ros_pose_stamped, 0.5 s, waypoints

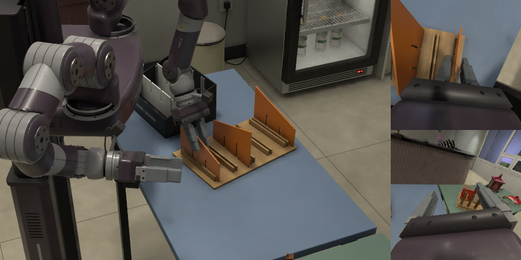R 256 -300 295, 100 -1 -7, 2 -91 41, 94. L 300 72 91, 31 -39 -87, -78 -62 0, 26. Base. Camera 336 -1413 1187, -3 82 -58, 100 3 0
right_pose: {position: {x: 0.2560, y: -0.2997, z: 0.2953}, orientation: {x: 0.716, y: 0.153, z: 0.666, w: 0.146}}
right_gripper: {position: 0.0940}
left_pose: {position: {x: 0.2995, y: 0.0723, z: 0.0913}, orientation: {x: 0.870, y: -0.420, z: 0.233, w: 0.114}}
left_gripper: {position: 0.0261}
base: {forward: 0.0000, left: 0.0000, turn_left: 0.000}

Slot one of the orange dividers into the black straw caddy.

right_pose: {position: {x: 0.2558, y: -0.2995, z: 0.2959}, orientation: {x: 0.715, y: 0.153, z: 0.666, w: 0.146}}
left_pose: {position: {x: 0.2994, y: 0.0723, z: 0.0915}, orientation: {x: 0.870, y: -0.420, z: 0.232, w: 0.114}}
left_gripper: {position: 0.0001}
base: {forward: 0.0003, left: -0.0003, turn_left: 0.000}
